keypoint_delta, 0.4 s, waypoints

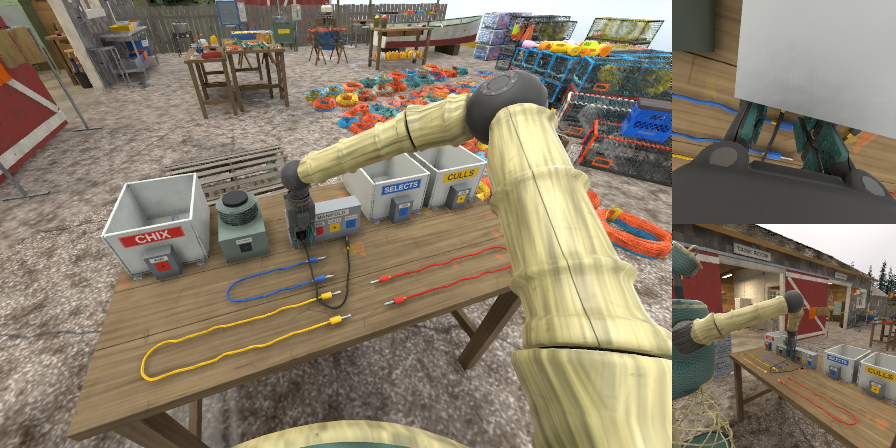R -105 605 645, 0 100 -1, 95 0 32, 40. Base. Head -11 40. Camera 1489, 0 64 77, 100 0 0

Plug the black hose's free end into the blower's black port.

R527464482491498522492500519 B500500500
